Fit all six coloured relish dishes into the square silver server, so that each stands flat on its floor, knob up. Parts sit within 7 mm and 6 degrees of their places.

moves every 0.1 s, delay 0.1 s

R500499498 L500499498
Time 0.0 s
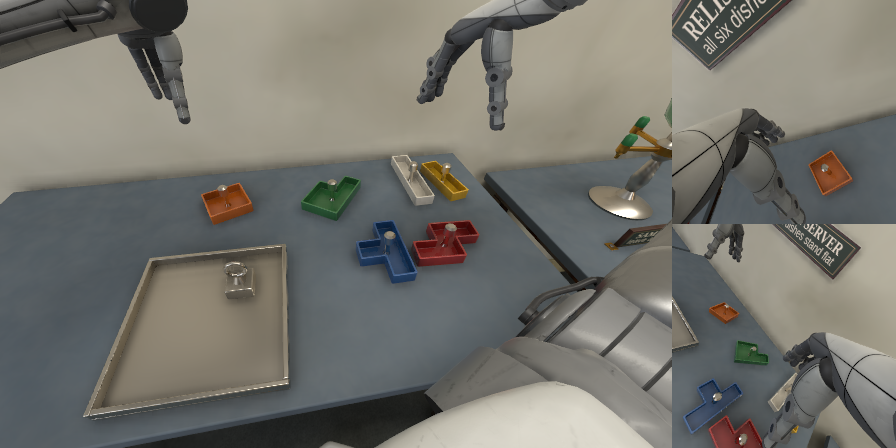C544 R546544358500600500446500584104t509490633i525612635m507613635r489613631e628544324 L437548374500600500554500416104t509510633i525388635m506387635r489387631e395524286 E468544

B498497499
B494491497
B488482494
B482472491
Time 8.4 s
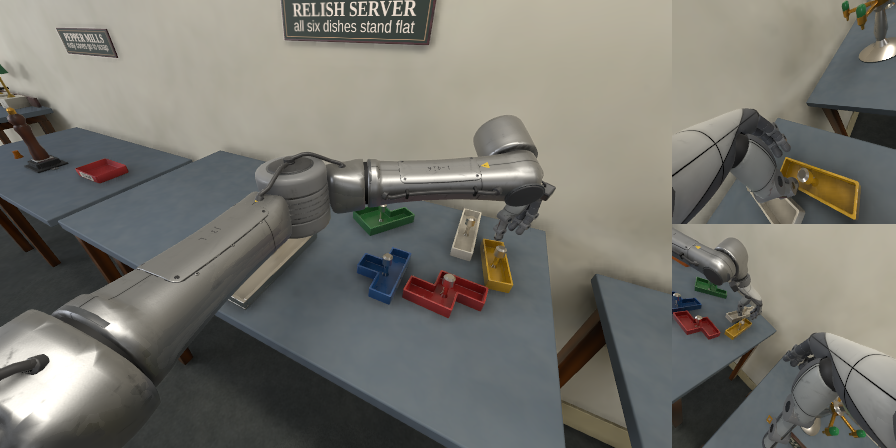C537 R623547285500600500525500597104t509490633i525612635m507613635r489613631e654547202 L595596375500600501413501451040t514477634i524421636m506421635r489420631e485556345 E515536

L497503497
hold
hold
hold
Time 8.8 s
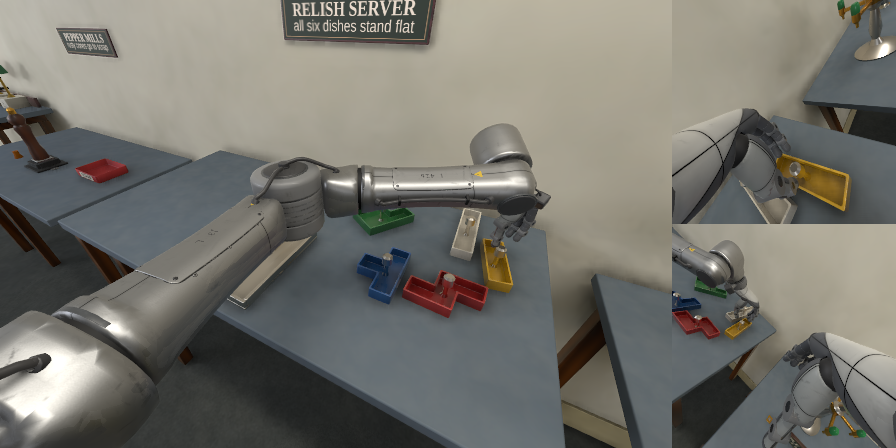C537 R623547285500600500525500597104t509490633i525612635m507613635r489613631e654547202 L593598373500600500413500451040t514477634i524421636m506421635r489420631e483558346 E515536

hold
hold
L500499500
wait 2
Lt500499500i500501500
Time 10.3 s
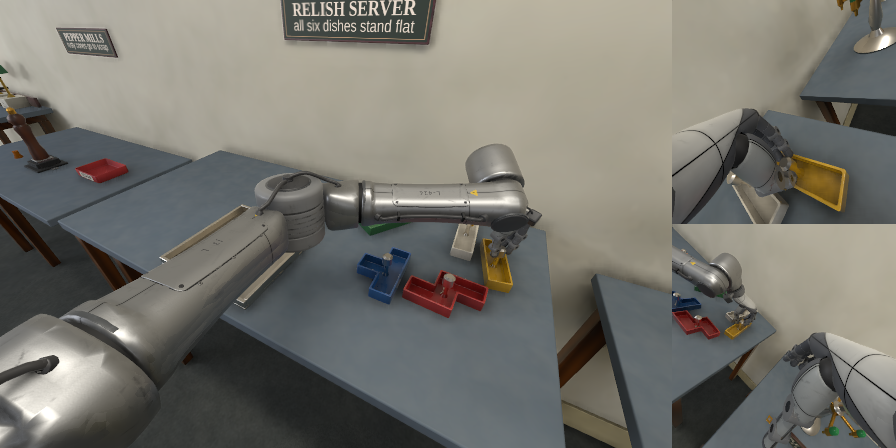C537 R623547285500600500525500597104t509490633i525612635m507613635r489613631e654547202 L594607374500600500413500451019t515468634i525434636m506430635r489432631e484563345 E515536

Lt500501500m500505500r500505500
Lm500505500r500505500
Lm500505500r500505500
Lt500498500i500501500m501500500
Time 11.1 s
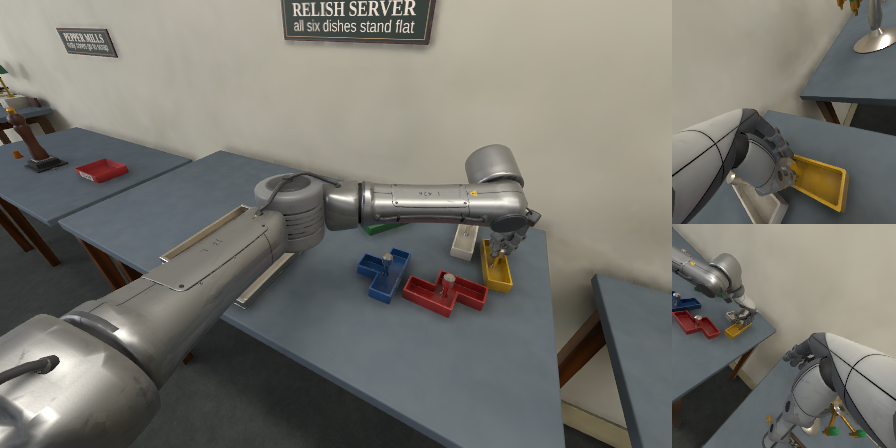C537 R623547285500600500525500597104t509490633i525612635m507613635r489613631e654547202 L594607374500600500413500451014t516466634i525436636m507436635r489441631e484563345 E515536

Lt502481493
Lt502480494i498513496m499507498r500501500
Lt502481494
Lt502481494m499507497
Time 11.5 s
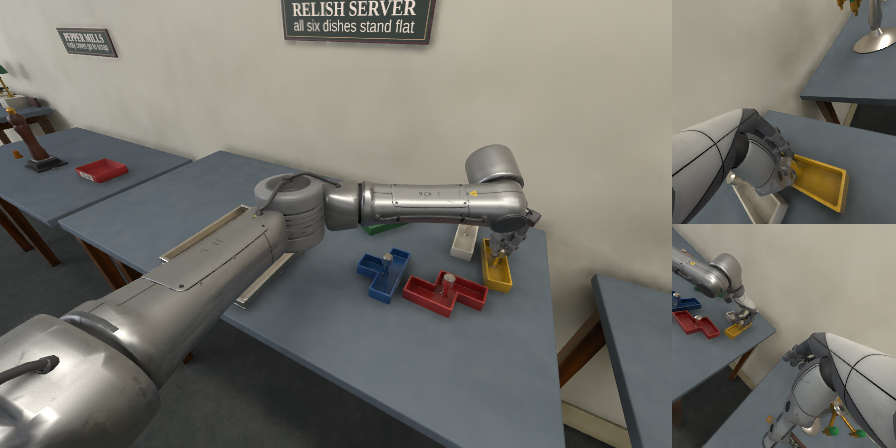C537 R623547285500600500525500597104t509490633i525612635m507613635r489613631e654547202 L594607373500600500413500452013t516466634i525437636m506436635r489442631e483563345 E515536

Lt502480493m500507497
Lt502480493i498512495
Lt502481494m500506497
L499496499t501482495i498511496
L499491499t501483495i498510496m500505498
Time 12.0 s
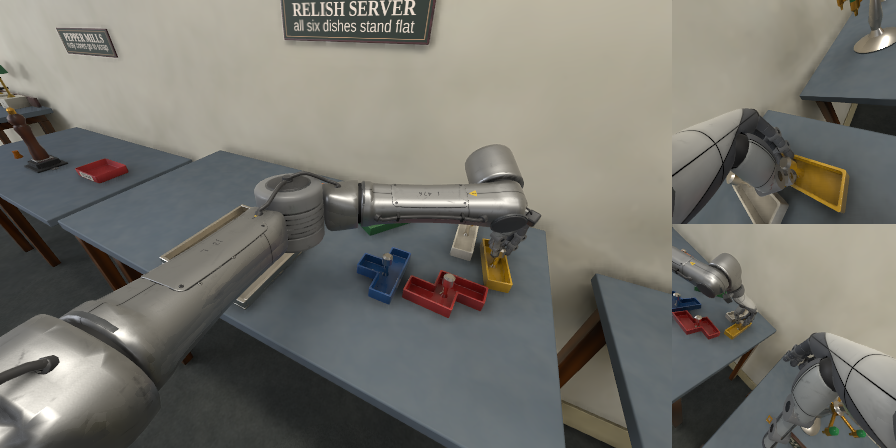C537 R623547285500600500525500597104t509490633i525612635m507613635r489613631e654547202 L594607374500600500413500451013t516466634i525437636m506437635r489442631e483563345 E515536

L498479499t501484495
L496467500t501484495e500479501
L489456501500497500500t501484495
L479452504500494500500t501482494i498511496m500506497
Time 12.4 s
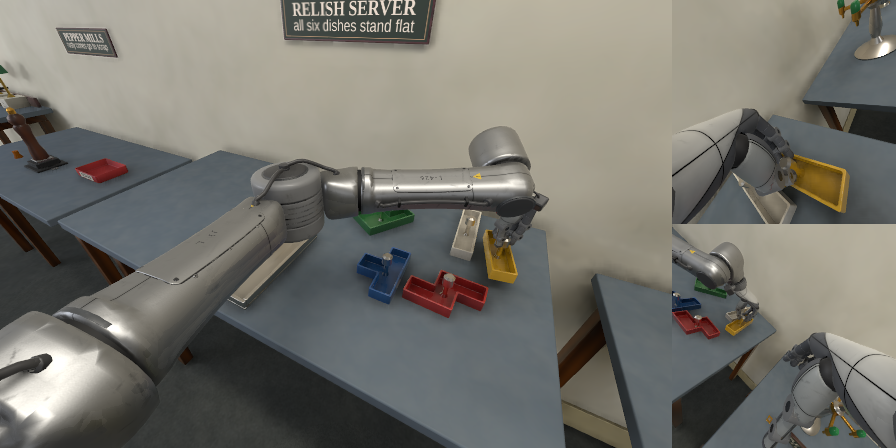C537 R623547285500600500525500597104t509490633i525612635m507613635r489613631e654547202 L593597374500600500413500451013t516466634i525437635m506437635r489442631e483558346 E515536

L467452506500491500500t501480494i498512496m500507497
L456454510500487500500t502479493
L447464512500484500500t501480493e460479509
L443475513500483501500t501480493i498513495
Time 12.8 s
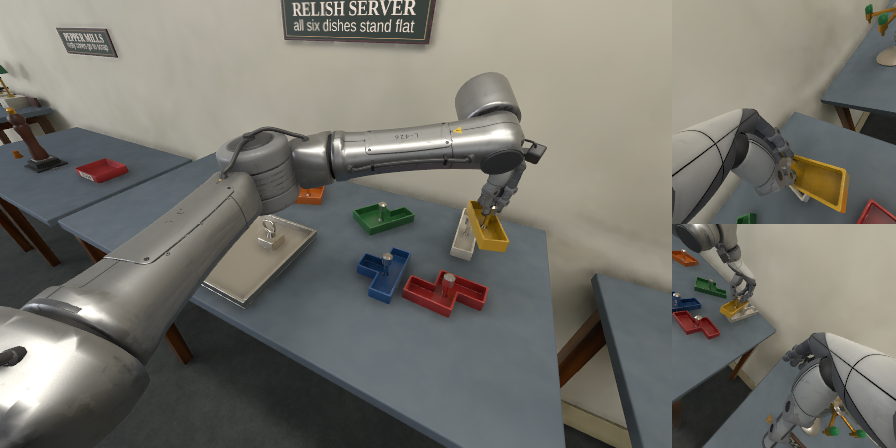C537 R623546285500600500525500597104t509490633i525612635m507613635r489613631e654547202 L579578377501600500421501438013t516466634i525436636m507436635r489442631e473548349 E515536

L441487513500482501500t501480494
L441495513500482500500t501481494
L441499514500482500500t501480494
L441500514500482501500t501480494
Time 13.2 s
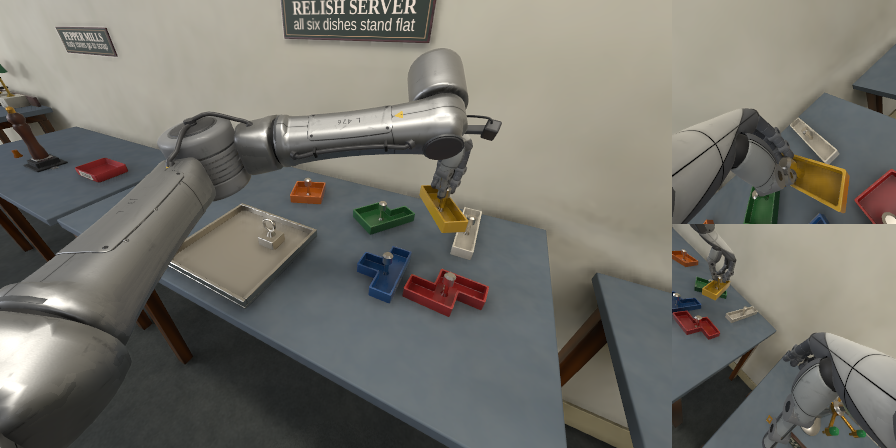C537 R623546285500600500525500597104t509490633i525612635m507613635r489613631e654546202 L555573382501600501440502420013t516466634i525437636m507437635r489442631e454544352 E515536

L441499513500482501500t501480494e459497498
L441500513500482501500t501480494
L440499513500482501500t501480494
L441499514500482500500t501480494
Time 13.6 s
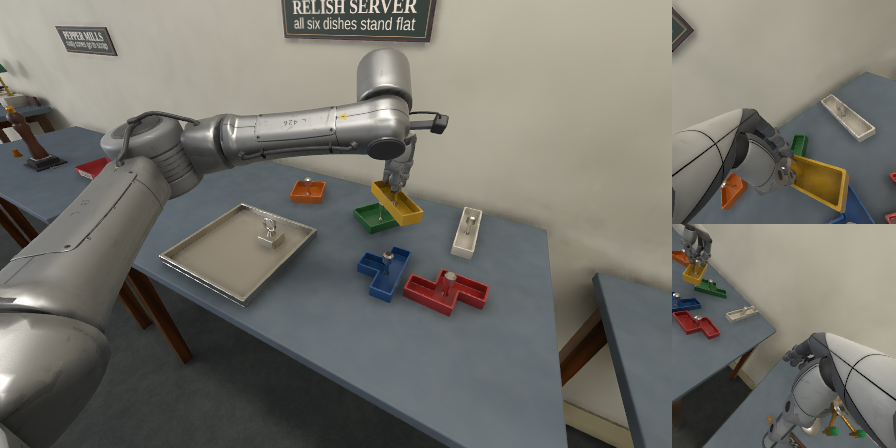C537 R623545285500600500525500597104t509490633i525612635m507613635r489613631e654546202 L531573388501600502462502408013t516466634i525437636m507437635r489442631e436543351 E515536

L441500514500481500500t501480494
L441500513500482501500t501480494e464496490
L441500513500482501500t501480494
L441499513500482501500t501480493
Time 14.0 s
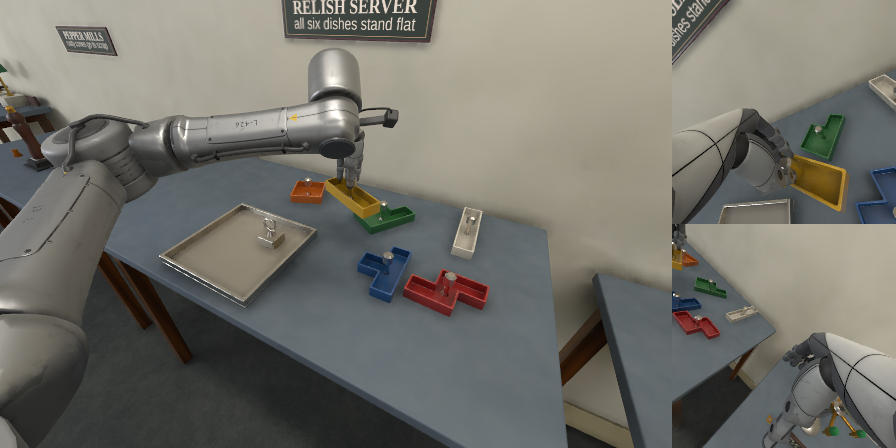C537 R623546285500600500525500597104t509490633i525612635m507613635r489613631e654547202 L507573394501600503487503401013t516466635i525437636m507436635r489442631e419544347 E515536

L441500513500482501500t501480493
L441500513500482501500t501480493i499512496
L444500513500483500500t501480494
L449502512500484500500t501481494e476498487
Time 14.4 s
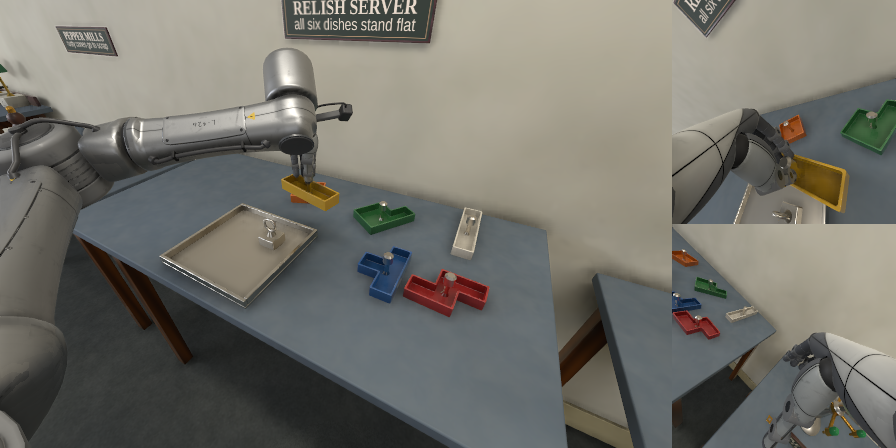C537 R624546285500600500525500597104t509490633i525612635m507613635r489613631e655547202 L483573399500600503513503401013t516466634i525437636m507436635r489442631e405543342 E515536

L459509509500487501500t501481493
L470519506500491501500t501481493
L483530503500495501500t501481493
L491537501500497500500t501481494
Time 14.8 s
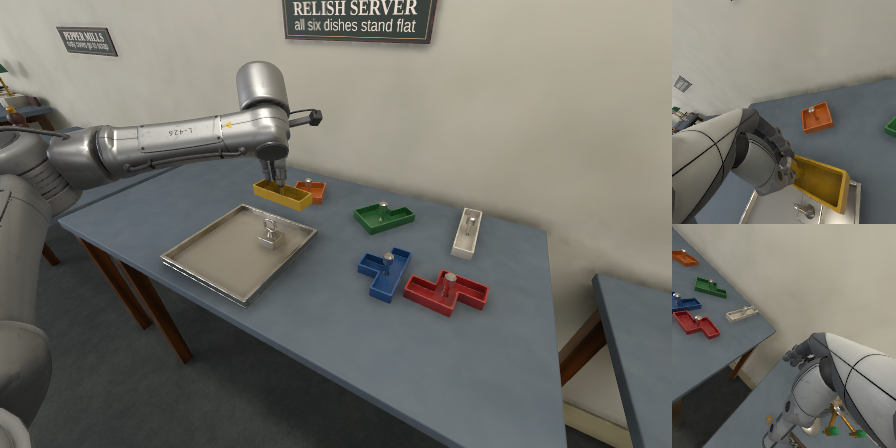C537 R624546285500600500525500597104t509490633i525612635m507613635r489613631e655547202 L468579403499600503529503404013t516466634i526437636m507436635r489442631e397544337 E515536

L497537500t501481494
L499532499t501481494
L500521499t501481494
L500510499t501481494
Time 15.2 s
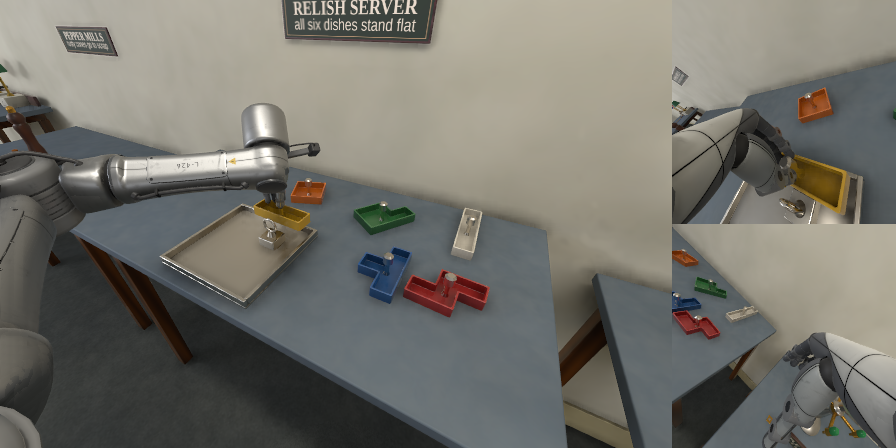C537 R624546285500600500525500597104t509490633i525612635m507613635r489613631e655547202 L467593403499600502531502405013t516466634i526437636m507436635r489442631e395552336 E515536

L499503499t501481494
Lt501481494
Lt501481494m499508496
Lt501481494
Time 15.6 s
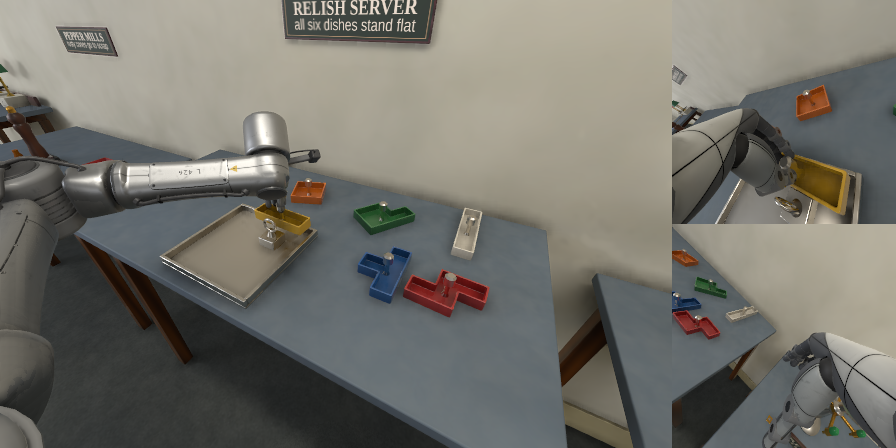C537 R624546285500600500525500597104t509490633i525612635m507613635r489613631e655547202 L467596403499600502531503405013t516466634i526437636m507436635r489442631e395554336 E515536

Lt502481494
L499500499499498501500t502480494
L499501500499497501500t502480494m500507497e505499504
Re500499500 L500503500t502480494e505499503
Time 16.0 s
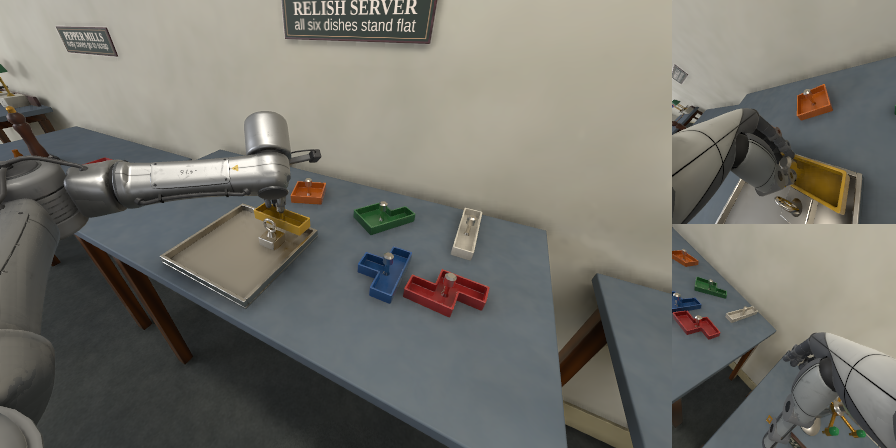C537 R624546285500600500525500597104t509490633i525612635m507613635r489613631e655547202 L467596403499600502532502405013t516466634i526437636m506437635r489442631e395554337 E515536

L500504499t502481494
L499505499t502481494
L499503500t502481494
L499505499t502481494
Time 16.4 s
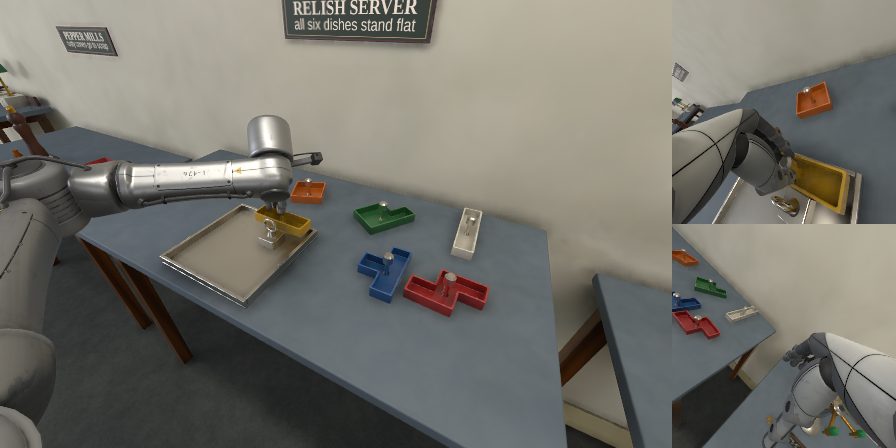C537 R624546285500600500525500597104t509490633i525612635m507613635r489613631e655547202 L467598404498600501533502406013t516466634i526437636m507437635r489442631e396554337 E515536

L499504499t502481494
L499504499t502481494
L499504499t502481493i497512495
L500504499t502481493
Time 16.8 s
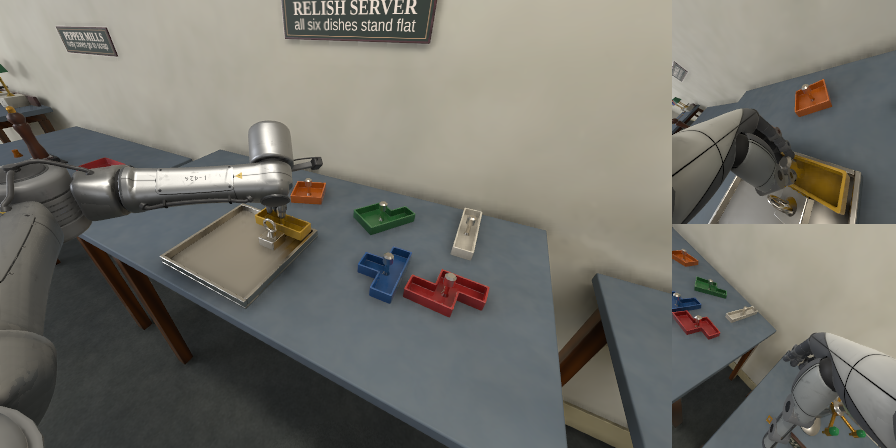C537 R624546285500600500525500597104t509490633i525612635m507613635r489613631e655547202 L467600404498600501533502406013t516466634i526437636m507437635r489442631e396555337 E515536

L502504499t502481494
L502504499t502481494
L502504499t502481494
L500504499t502480494
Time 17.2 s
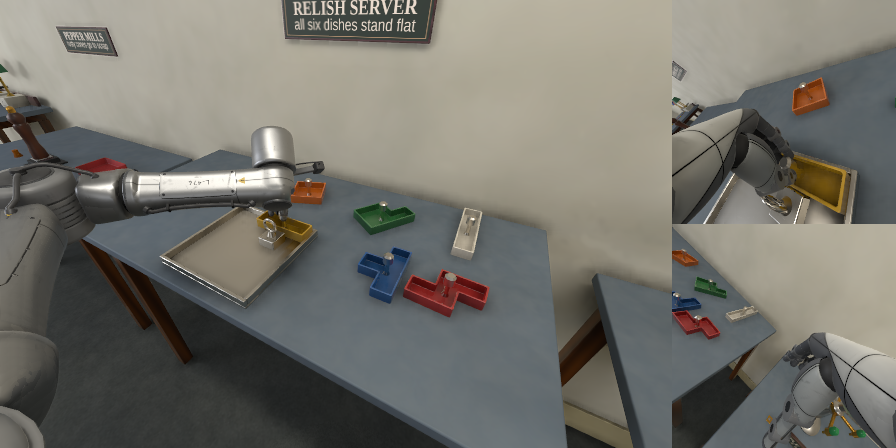C537 R624546285500600500525500597104t509490633i525612635m507613635r489613631e655547202 L468602404498600501533502406013t516466634i525437635m507437635r489442631e396556337 E515536

L499504499t502480494
Lt502480494
Lt502480494
Lt502480494
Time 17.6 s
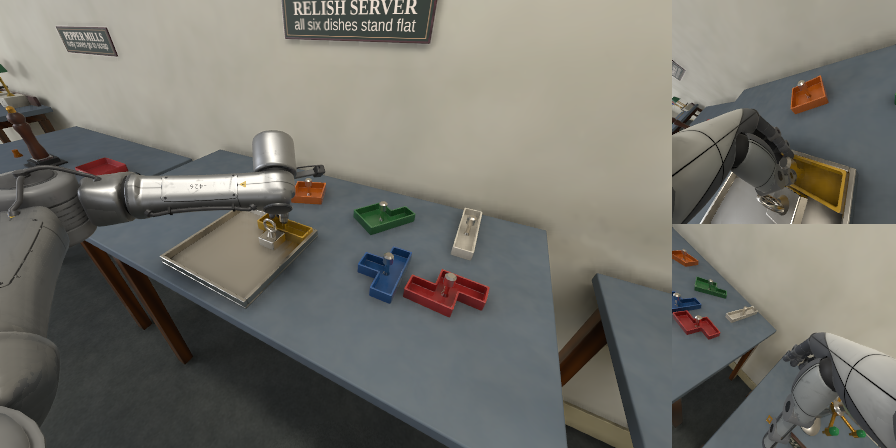C537 R624546285500600500525500597104t509490633i525612635m507613635r489613631e655547202 L468604403498600501533502406013t516466634i525437635m507437635r489442631e396557337 E515536

Lt502480494
Lt501485496i499509497m500506498
Lt500495499i500503499m500502499
L499498499t500501500i500499500m500499500
Lr500499500
Li499499500m500499500r500498500
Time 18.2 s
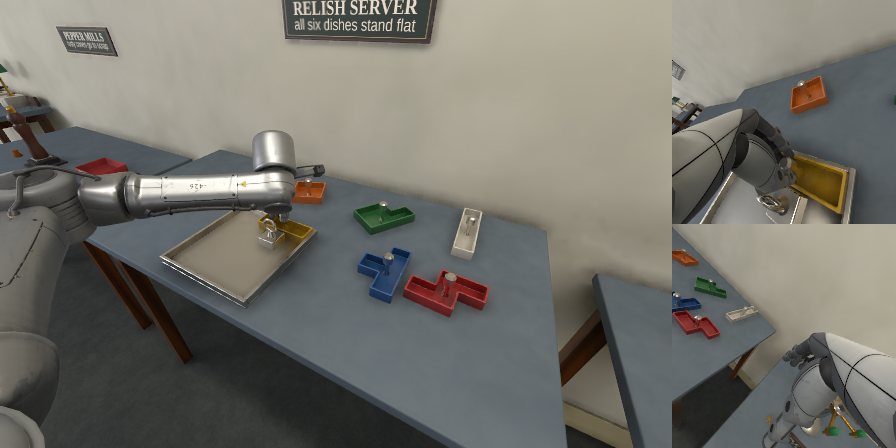C537 R624546285500600500525500597104t509490633i525612635m507613635r489613631e655547202 L468604403498600501533502406015t516468635i526436636m507436636r489442631e396557337 E515536

Lt500500499r500498500
Lt500502500i500497500m500497500r500496500
Lt499506499i500492499m500493499r500492500
Lt499508500i500489500m500490500r500490500
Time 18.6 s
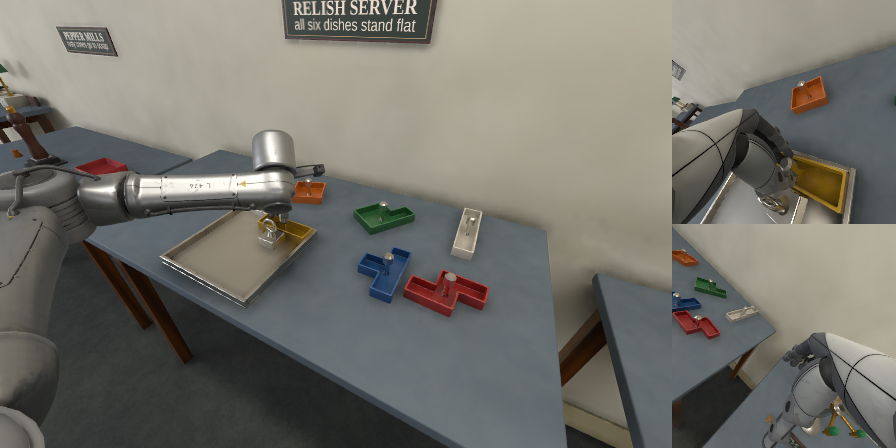C537 R624546285500600500525500597104t509490633i525612635m507613635r489613631e655547202 L468604403498600502533502406019t515469634i525434636m507434636r489440631e396557337 E515536

Lt499508500i500490500m500490500r500486500
L499496499t499504500r500487500
L500491499
L500478500
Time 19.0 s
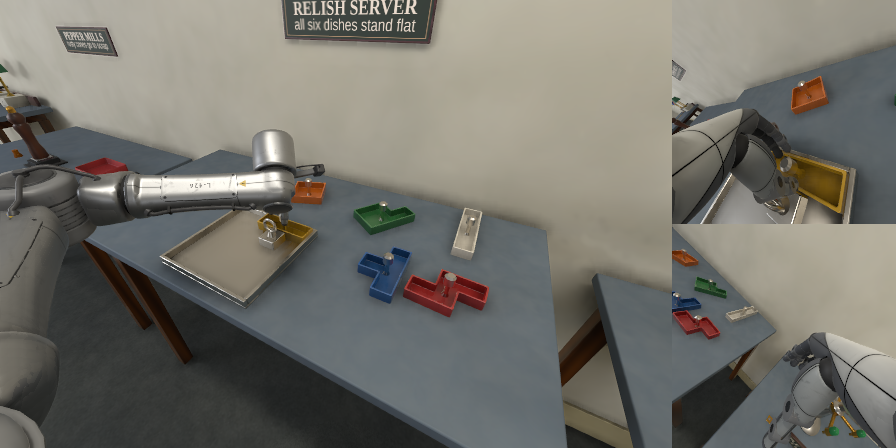C537 R624546285500600500525500597104t509490633i525612635m507613635r489613631e655547202 L468604403498600501533502406038t514477634i525423636m507423635r489426631e396557337 E515536

L500465503499500500500
L502459511499499500500e511478506
L504463521
L508475536500498500500
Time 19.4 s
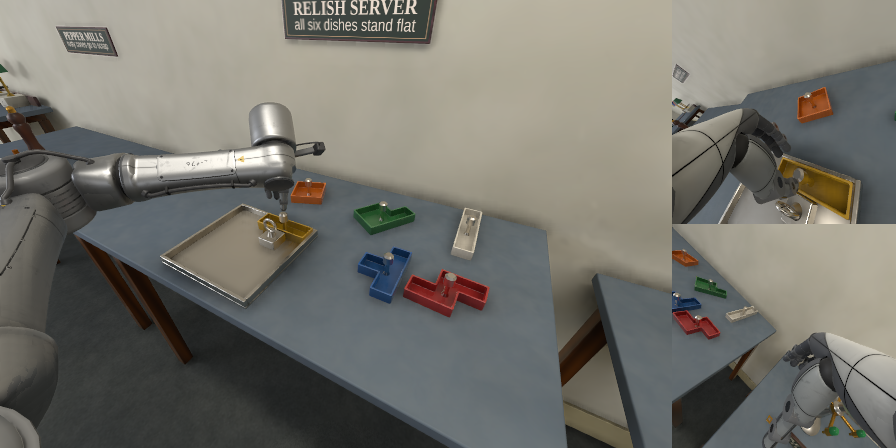C537 R624546285500600500525500597104t509490633i525612635m507613635r489613631e655547202 L468591406499600501534501406040t514478634i525422635m507422635r489420631e398551339 E515536

L511487548
L512496555501498499500
L513501558501498499500
L513508559501497499500e554504517
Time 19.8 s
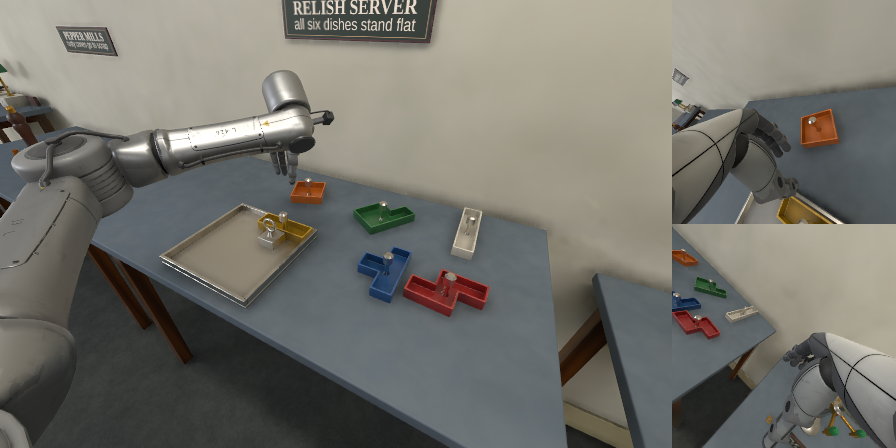C537 R624546285501600500525500597104t509490633i525612635m507613635r489613631e655547202 L472584424499600499536500407040t514478634i525422635m507422635r489420631e412549345 E515536

L513516556e560506516
L510524548502498500500e556512511
L508529538e551514507
L504525524e537514503
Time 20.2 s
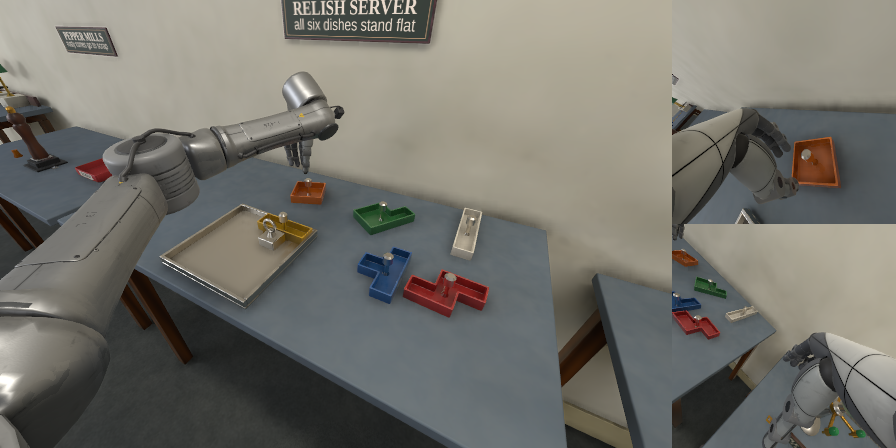C537 R623546285501600500525500597104t509490633i525612635m507613635r489613631e655547202 L477588445500600498538498408040t514478634i525422635m507422635r489420631e435551351 E515536

L501515512502499500500
L499506504
hold
hold
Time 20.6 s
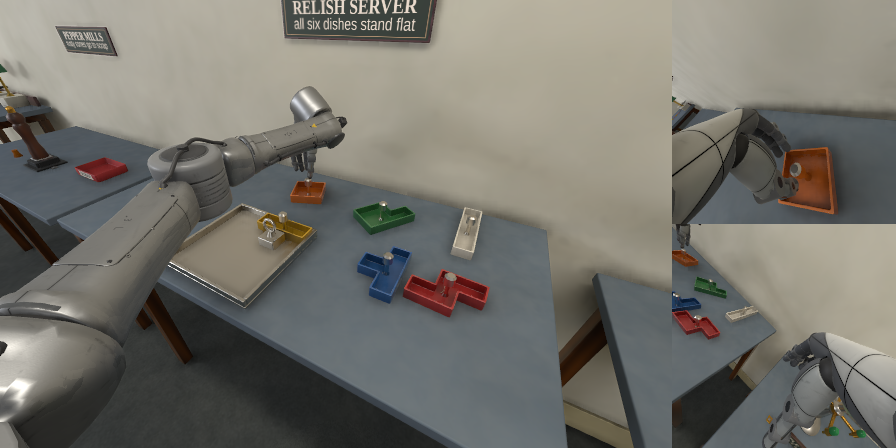C537 R623546285500600500525500597104t509490633i525612635m507613635r489613631e654547202 L479597454500600499540499408040t514478634i525422635m507422635r489420631e445554352 E515536

hold
hold
hold
L499501498
hold
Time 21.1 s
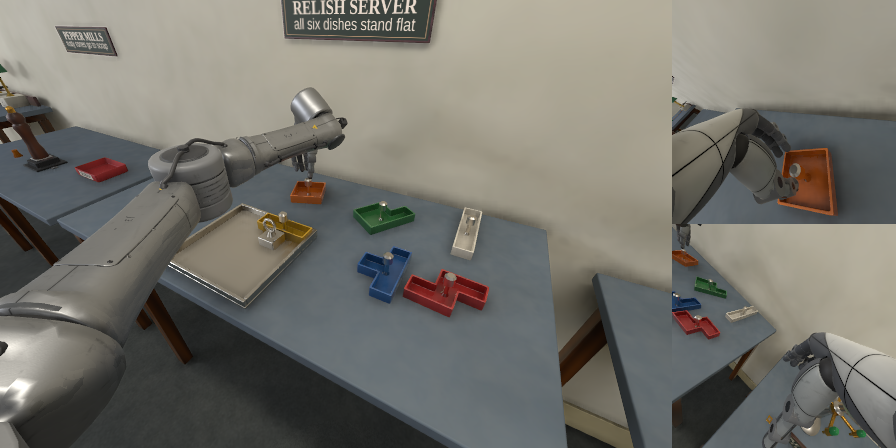C537 R623546285500600500525500597104t509490633i525612635m507613635r489613631e654547202 L479597455500600500540500408040t514478634i525422635m507422635r489420631e445554352 E515536

L498500499
hold
L499499499
Lt500498500i500502500m500502500r500501500
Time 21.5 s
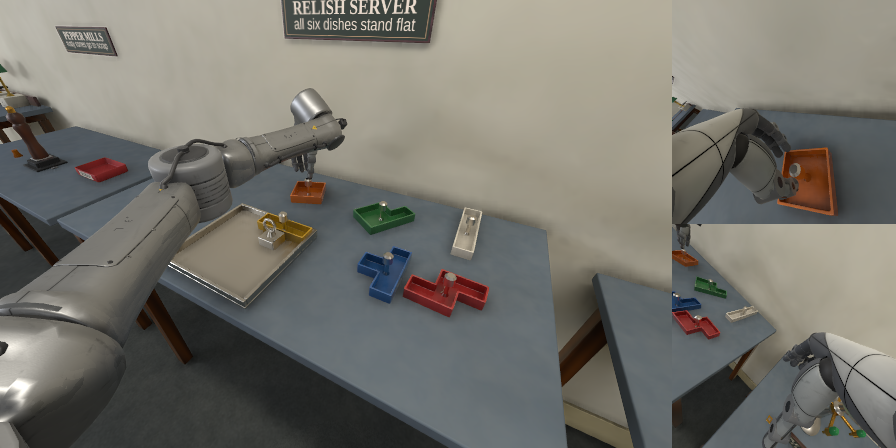C537 R623546285500600500525500597104t509490633i525612635m507613635r489613631e654547202 L479598455500600500540500408040t514478634i525422635m507422635r489420631e445555352 E515536

L499503498t501495500i500505500m500505500r500505500
L499508498t501495500i500505500m500505500
L498514499t501496500i500505500m500505500r500505500
L498517499t501496500i500505500m500505500r500505500
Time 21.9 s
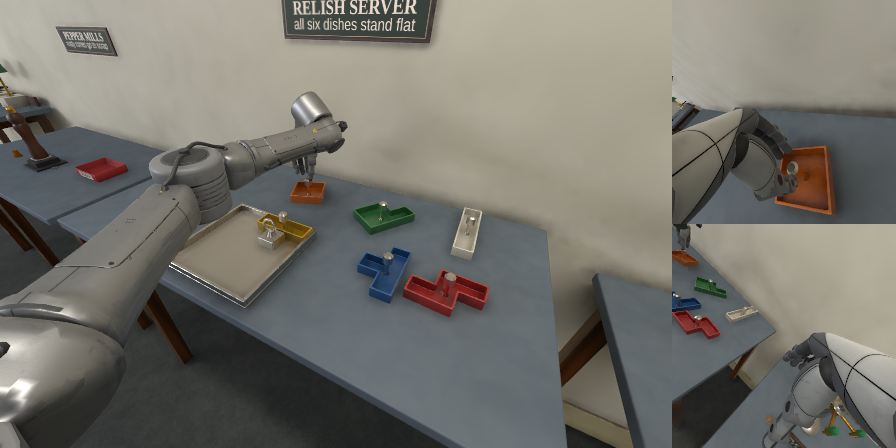C537 R623546285500600500525500597104t509490633i525612635m507613635r489613631e654547202 L479600455500600500540500408030t515473634i525426636m507426635r489425631e445556352 E515536

L499515499i500505500m500505500r500505500
L499512498t501497500i500506500m500505500r500505500
L499507498t501497500i500506500m500505500r500505500
Lt501497500i500506500m500505500r500505500
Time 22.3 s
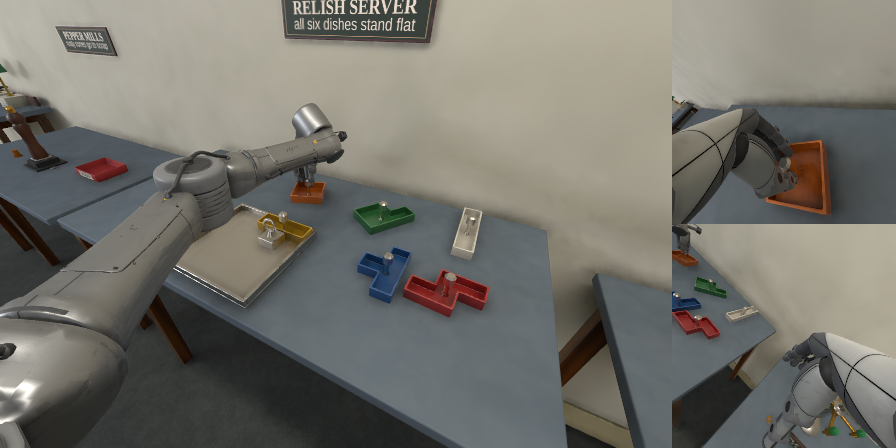C537 R623546285500600500525500597104t509490633i525612635m507613635r489613631e654547202 L479606455500600500540500408021t515470634i525432636m507432635r489430631e445559352 E515536

Lt501496501i500506500m500506500r500505500
Lt500496499i499503499m500501499r500506500
Lt501485496i499507497m499503498r500506500
Lt503475490i498512494m499506496
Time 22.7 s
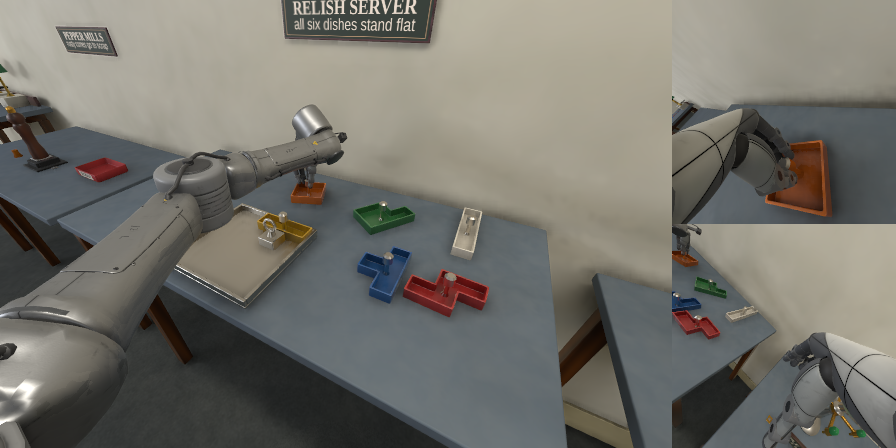C537 R623546285500600500525500597104t509490633i525612635m507613635r489613631e654547202 L479606455500600500540500408016t515469635i525437636m507436636r489437631e445560352 E515536

Lt502475491i498513495m499508497
Lt501483494i498510496m500506497
Lt501484495
Lt501484494i498511496
Lt501483494
Lt501483494
Lt501483495m500506498
L499497498t501483495
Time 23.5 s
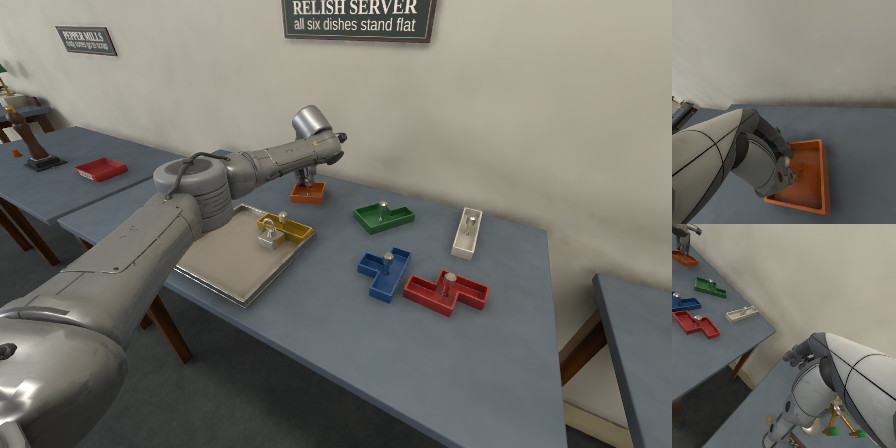C537 R623546285500600500525500597104t509490633i525612635m507613635r489613631e654547202 L479607455500600500540500408014t516466633i525437635m506435635r489441631e445560352 E515536

Lt501483495
Lt500483494
L498498499t500483494
Lt500483494
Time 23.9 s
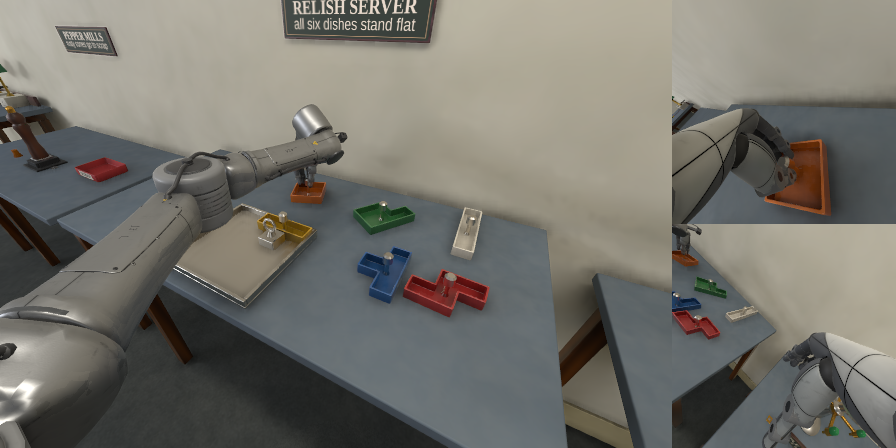C537 R623546285500600500525500597104t509490633i525612635m507613635r489613631e654547202 L479606454500600500540500408014t516466634i525437635m506435635r489441631e445559352 E515536

L499497498t500485495i498510496
L499494498t500486496i498509497
L495487495501501500500t500487496m500505498
L489476489501503500500t500488496i499508497
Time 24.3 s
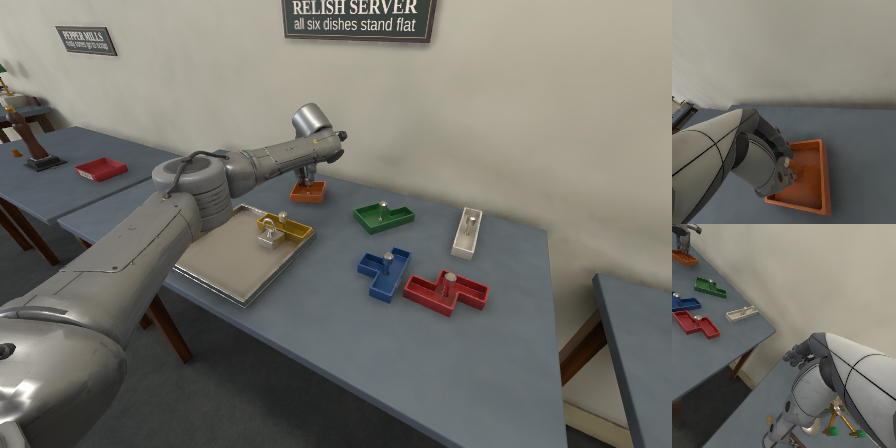C537 R623546285500600500525500597104t509490633i525612635m507613635r489613631e654547202 L479605454500600500540500408014t516466634i525437635m506435635r489441631e445559352 E515536

L480469481500505500500t500486496i499509497
L470468472500507500500t500484495i498510496m500506497e444484492
L462475464500509500500t500482494i498511496e432486484
L456485458500511500500t500482494
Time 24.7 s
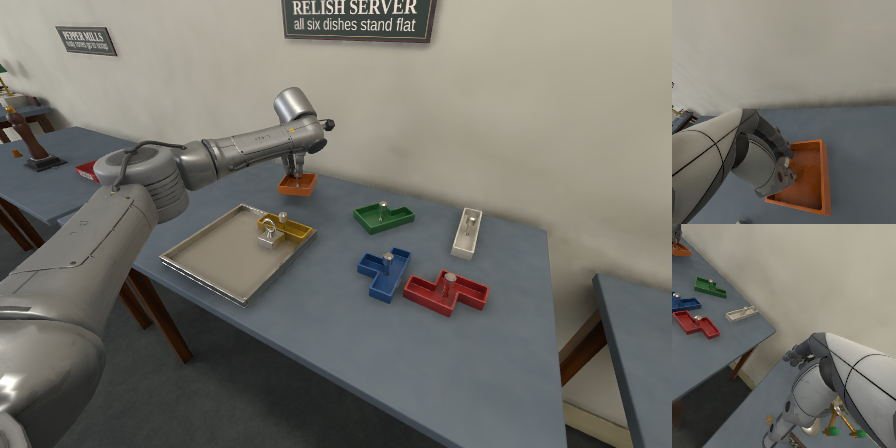C537 R623546285500600500525500597104t509490633i525612635m507613635r489613631e654547202 L470594446499600502532502405014t516466633i525437635m506435635r489441631e427555350 E515536

L455494455499512500500t500483494
L454497455499512500500t500483494i498510496
L455499456499512500500t500483495
L457499457500511500500t499484495e446489460
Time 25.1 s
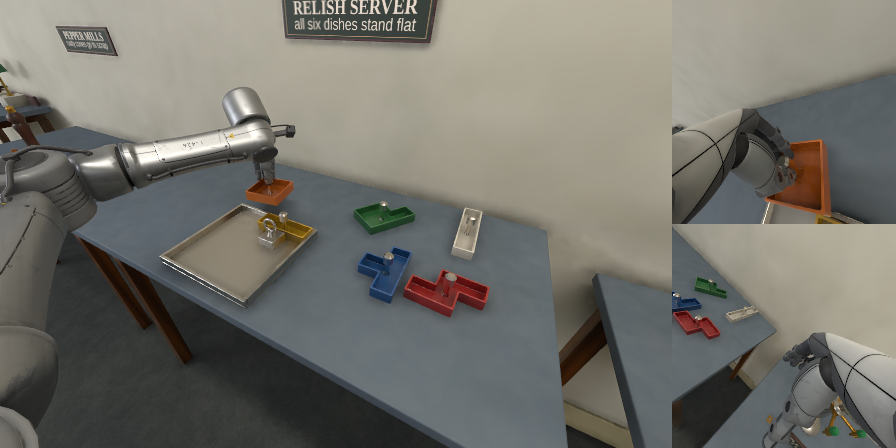C537 R624546285500600500525500597104t509490633i525612635m507613635r489613631e655547202 L453591428499600503516503401014t516466633i525437635m507435635r489441631e398552338 E515536

L462501462500510500500t499484495e456486462
L471503470499508500500t499483495
L480507480499505500500t499483495
L489508490t499483495
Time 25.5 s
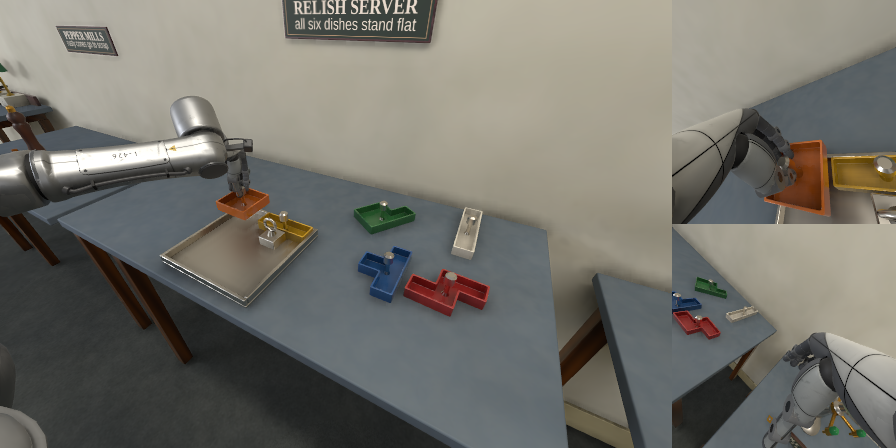C537 R624545285500600500525500597104t509490633i525612635m507613635r489613631e655547202 L440592415499600504504504400014t516466633i525437635m507435635r489441631e379547323 E515536

L496507496499501499500t499483495
L499504498t499483495
L499501499t499483494
Lt499483494
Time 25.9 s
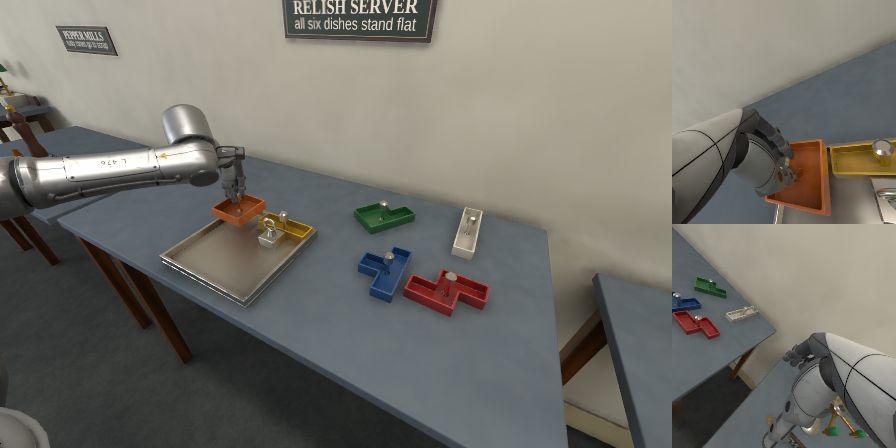C537 R624546285500600500525500597104t509490633i525612635m507613635r489613631e655546202 L437595412500600503502503400014t516466634i525437635m507435635r489441631e376547319 E515536

Lt499483494
Lt499484495
Lt499484495
Lt499484495
Lt499484495
